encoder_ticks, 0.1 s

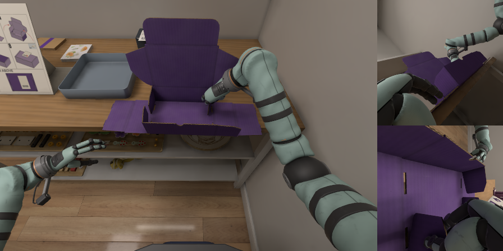R joints 58 18 -10 89 91 -114 -46, 600 -73 888, 55 3 -83, -33 93 -18, 0, tips 19 34 103, 17 43 105, 4 35 102. L joints 0 36 14 102 144 -74 -63, 430 289 818, 42 -67 -62, -32 53 -79, 66, tips 12 0 104, 17 -78 106, 3 -79 105. Torso joints 177. Base. Head 0 40. Camera 183 2 1286, 61 0 -79, 0 -100 0
2709,2254,1932,3061,3087,746,1526,0,19,34,103,17,43,105,4,35,102,2051,2459,2212,3206,3687,1205,1337,66,12,0,104,17,-78,106,3,-79,105,177,0,0,2048,2049,2504

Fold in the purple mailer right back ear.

2706,2250,1933,3049,3081,752,1515,0,19,68,81,15,19,90,5,28,97,2095,2413,2202,3093,3717,1155,1268,67,13,1,104,17,-78,106,3,-79,105,176,0,0,2048,2050,2504
